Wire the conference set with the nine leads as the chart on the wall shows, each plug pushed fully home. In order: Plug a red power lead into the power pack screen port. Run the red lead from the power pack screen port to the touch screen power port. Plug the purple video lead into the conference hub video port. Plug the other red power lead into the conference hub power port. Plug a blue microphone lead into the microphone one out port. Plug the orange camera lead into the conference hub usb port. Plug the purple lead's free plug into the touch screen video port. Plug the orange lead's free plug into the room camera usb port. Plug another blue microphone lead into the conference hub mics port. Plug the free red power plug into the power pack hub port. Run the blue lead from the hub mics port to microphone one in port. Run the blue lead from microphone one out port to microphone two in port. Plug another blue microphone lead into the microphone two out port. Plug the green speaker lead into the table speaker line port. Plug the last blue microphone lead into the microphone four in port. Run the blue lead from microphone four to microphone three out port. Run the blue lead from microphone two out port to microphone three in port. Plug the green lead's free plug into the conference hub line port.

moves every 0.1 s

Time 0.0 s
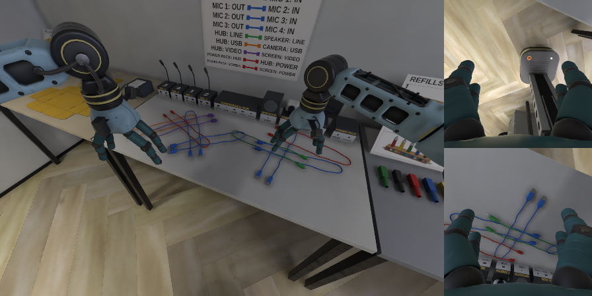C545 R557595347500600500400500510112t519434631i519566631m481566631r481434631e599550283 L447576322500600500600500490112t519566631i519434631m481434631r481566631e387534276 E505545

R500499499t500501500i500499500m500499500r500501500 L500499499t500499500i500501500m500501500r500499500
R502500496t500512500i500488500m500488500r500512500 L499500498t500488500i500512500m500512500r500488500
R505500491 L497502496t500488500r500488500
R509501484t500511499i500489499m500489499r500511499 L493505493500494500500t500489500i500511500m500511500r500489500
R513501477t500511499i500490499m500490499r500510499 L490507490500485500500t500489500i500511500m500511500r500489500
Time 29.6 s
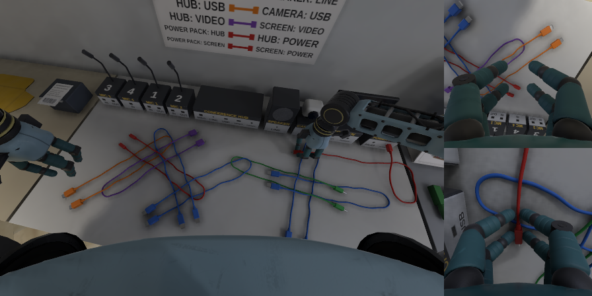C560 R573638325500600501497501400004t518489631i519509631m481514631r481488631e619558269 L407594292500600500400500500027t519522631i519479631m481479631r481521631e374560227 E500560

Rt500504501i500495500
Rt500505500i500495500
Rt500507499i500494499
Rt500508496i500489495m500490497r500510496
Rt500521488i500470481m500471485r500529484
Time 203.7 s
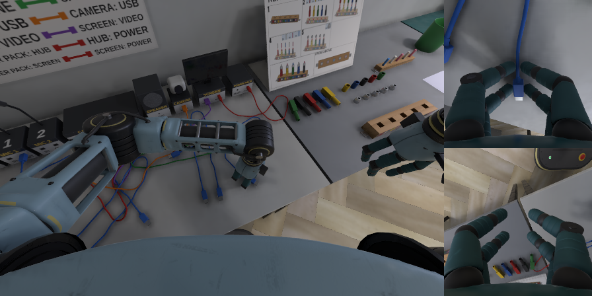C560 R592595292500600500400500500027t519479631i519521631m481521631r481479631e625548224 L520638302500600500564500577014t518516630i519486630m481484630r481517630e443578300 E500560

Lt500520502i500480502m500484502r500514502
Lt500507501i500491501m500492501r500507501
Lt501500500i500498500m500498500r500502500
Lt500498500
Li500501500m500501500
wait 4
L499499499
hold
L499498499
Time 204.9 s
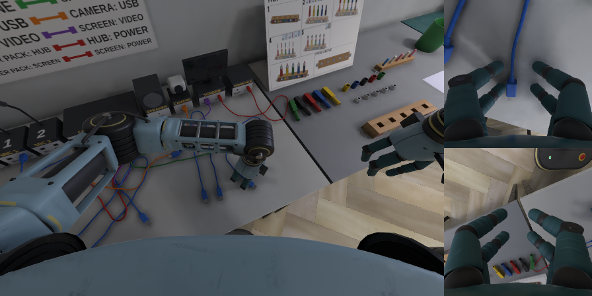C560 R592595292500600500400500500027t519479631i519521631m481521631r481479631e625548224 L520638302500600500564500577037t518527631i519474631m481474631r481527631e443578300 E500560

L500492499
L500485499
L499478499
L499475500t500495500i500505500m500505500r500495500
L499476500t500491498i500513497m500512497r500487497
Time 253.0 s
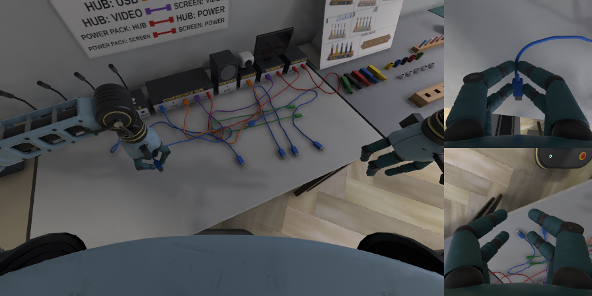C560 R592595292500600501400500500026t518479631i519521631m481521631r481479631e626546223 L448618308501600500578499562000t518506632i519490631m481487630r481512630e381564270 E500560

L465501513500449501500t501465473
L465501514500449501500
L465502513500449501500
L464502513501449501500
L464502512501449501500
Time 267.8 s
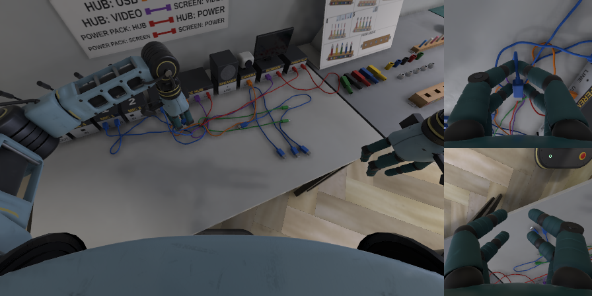C560 R592595292500600501400500500026t518479631i519521631m481521631r481479631e625546223 L462617341500600500433500574000t519502631i519493632m481488630r481513630e403568292 E500560

L431500506500449500500
L431499507500448500500
L431500508499448501500
L432501509499449501500
L435506513500449501500
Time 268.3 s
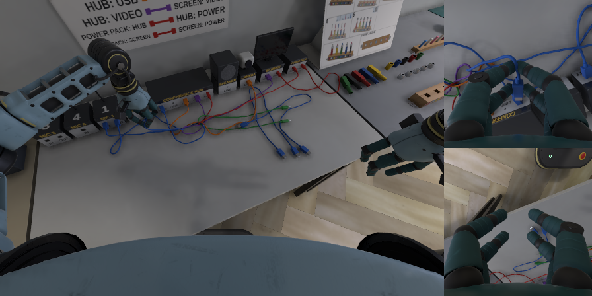C560 R592595292500600501400500500026t518479631i519521631m481521631r481479631e626546223 L433617345500600500400500506000t519502631i519493632m481488630r481513630e390566281 E500560

L441512517500452501500
L458524518500466501500
L476535515
L491537509501495501500
L498530504
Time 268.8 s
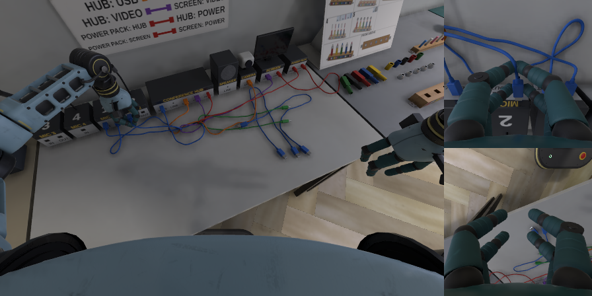C560 R592595292500600501400500500026t518479631i519521631m481521631r481479631e626546223 L416628351500600499408499461000t519502631i519493632m481488630r481513630e390568280 E500560

L501518500
L501508499
hold
hold
hold
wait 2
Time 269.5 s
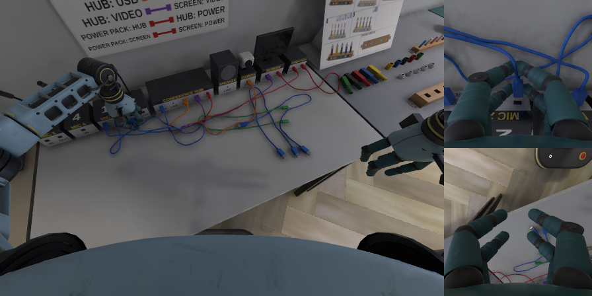C560 R592595292500600501400500500026t518479631i519521631m481521631r481479631e626546223 L416633352499600500408499461000t519502631i519493632m481488630r481513630e391570280 E500560

hold
L500499499
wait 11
L500501499504501502500
L500502499509502504500
L499503499511503505500
L499502499510503504500
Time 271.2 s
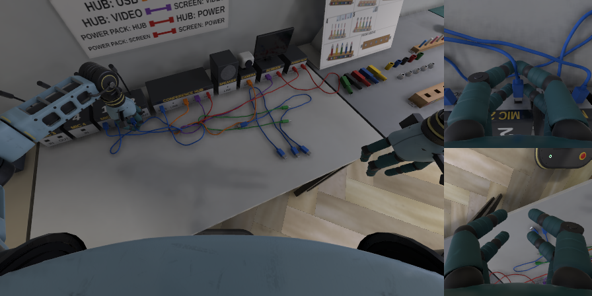C560 R592595292500600501400500500026t518479631i519521631m481521631r481479631e626546223 L416633352495599509407499464000t519502631i519493632m481488630r481513630e389570277 E500560

L499501500507502502500
L499501503
L498500505
L498499506
L497499505
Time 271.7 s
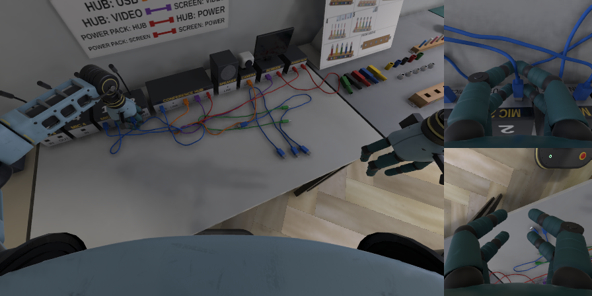C560 R592595292500600501400500500026t518479631i519521631m481521631r481479631e626546223 L416634354494599514406499465000t519502631i519493632m481488630r481513630e388570276 E500560

L497499506m500543464
L496500507
L496500508
L496499507
L496499508
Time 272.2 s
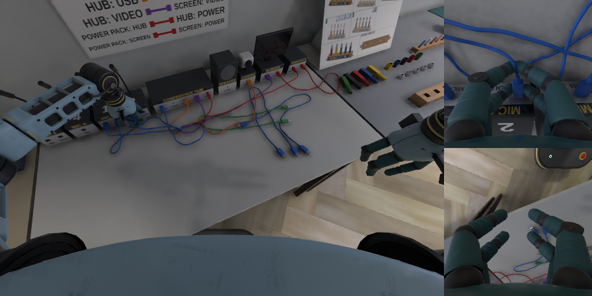C560 R592595293500600501400500500026t518479631i519521631m481521631r481479631e625546224 L415634356494599513406499465000t519502631i519493632m481488630r481513630e389570279 E500560

L496500508
hold
hold
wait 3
L498500503t500475481i500539467m500537473r500463474
Lt500496494i500516488m500517491r500483491
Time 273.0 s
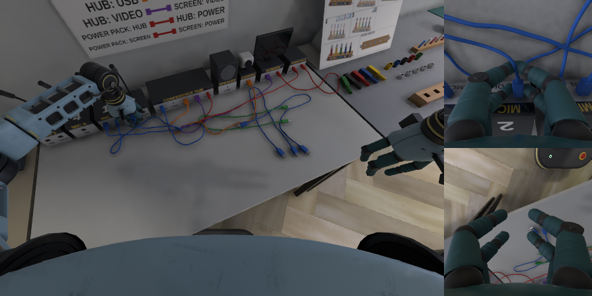C560 R592595293500600501400500500026t518479631i519521631m481521631r481479631e625546224 L414634357494599514406499465000t519502631i519493632m481488630r481513630e389571279 E500560

Lt500515500i500491498m500495500r500504500
Lt500519501i500484500m500490501r500508501
L498498502499500500500i500482501m500489501r500509501
L500489498493500497500t500508501i500489501m500493501
L502477493487500495500t500502500i500497500m500498500
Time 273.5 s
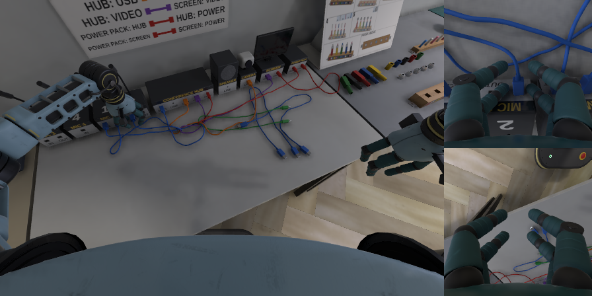C560 R592595292500600501400500500026t518479631i519521631m481521631r481479631e626546223 L414633357495599512407499465027t519522631i519478631m481478631r481521631e390570279 E500560

L507464484488500495500
L515457475492502497500t500499500r500501500
L532459469497513499500t500494498i500507498m500508498r500492498
L551467468499526499500t500498500i500503500m500502500r500496500e496489500
L567480473499536500500t500494498i500508498m500508498r500492498e508496511
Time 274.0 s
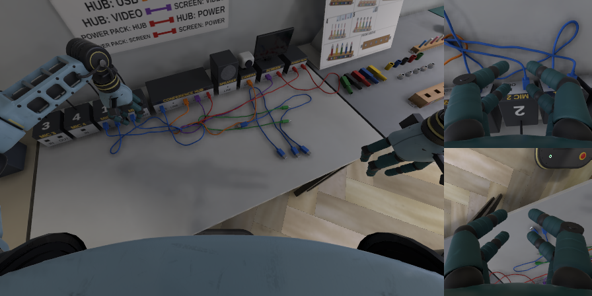C560 R592595292500600501400500500026t518479631i519521631m481521631r481479631e626546223 L424617348499600502403500477021t519518630i519481630m481482630r481519630e388565279 E500560

L575490479499541500500t500501501i500499501m500498501r500500501
L580496484499543500500m500498501
L581498487499544499500
L581499487499543499500
L580500487499543499500r500501500
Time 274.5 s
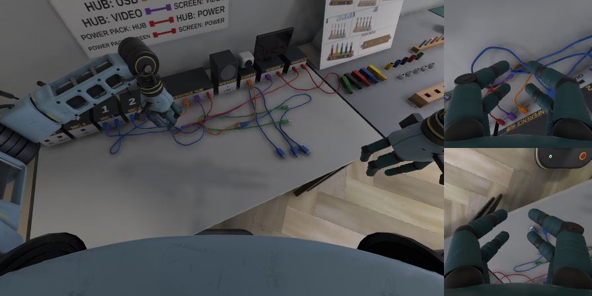C560 R592595292500600501400500500026t518479631i519521631m481521631r481479631e626546223 L457615341500600501408499538022t519519631i519481631m481481631r481519631e400567290 E500560

L580500487500543500500
L580499488500543499500
L580499488500543499500
L578499489500542499500
L572499489501539499500
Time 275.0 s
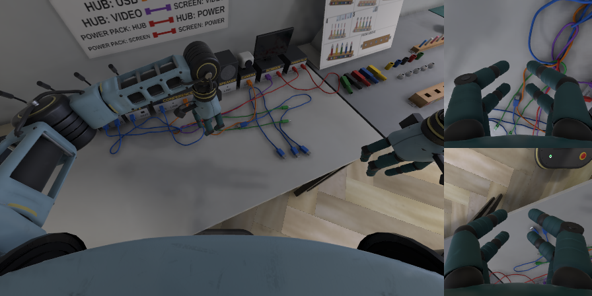C560 R592595292500600501400500500026t518479631i519521631m481521631r481479631e625546223 L492615336500600500449500586022t519519631i519481631m481481631r481519631e424568301 E500560

L564499490501533499500
L550499492501522499500
L537499494501512499500
L521500496
hold
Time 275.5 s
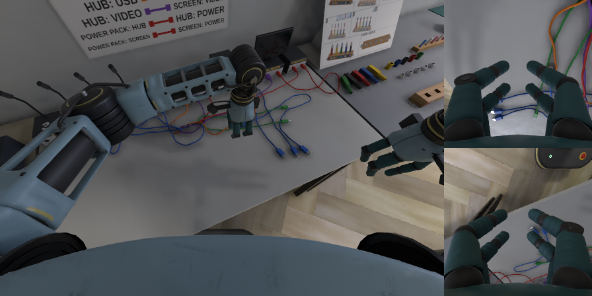C560 R592595292500600501400500500026t518479631i519521631m481521631r481479631e625546223 L513615333500600500480500598022t519519631i519481631m481481631r481519631e442566304 E500560

hold
hold
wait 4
L498499499
hold
hold
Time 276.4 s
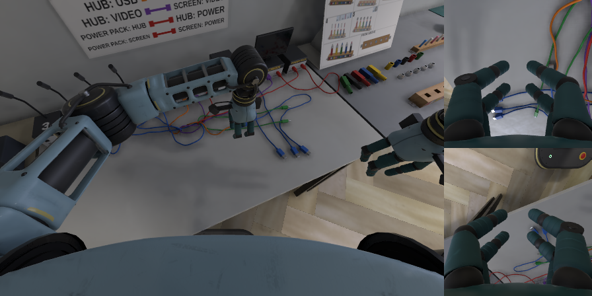C560 R592595292500600501400500500026t518479631i519521631m481521631r481479631e625546223 L513615333500600500479500598022t519519631i519481631m481481631r481519631e442566304 E500560

hold
B500499500
B504494500
B511483500
B519471500
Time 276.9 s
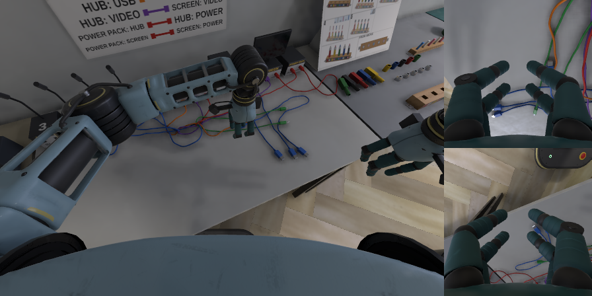C560 R592595293500600501400500500026t518479631i519521631m481521631r481479631e626546223 L514615333501600501479499598022t519519631i519481631m481481631r481519631e443566304 E500560

B525461500
B530453500
B533448500
B534447499
B532450499
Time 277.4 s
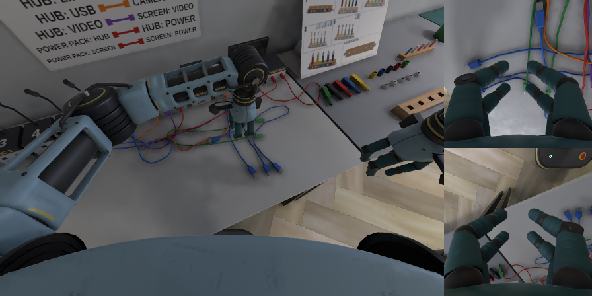C560 R592595292500600501400500500026t518479631i519521631m481521631r481479631e622546221 L513615333500600500479500598022t519519631i519481631m481481631r481519631e439566302 E500560

B528455500
B523463500
B517474500
B509487500
hold
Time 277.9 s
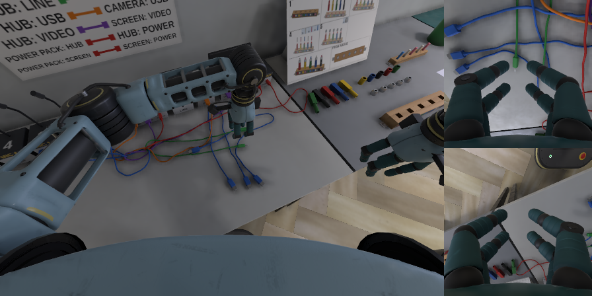C560 R591596292499600501400499500026t518479631i519521631m481521631r481479631e624546222 L512615332500600500479500598022t519519631i519481631m481481631r481519631e440566303 E500560

L496499498
hold
hold
hold
hold
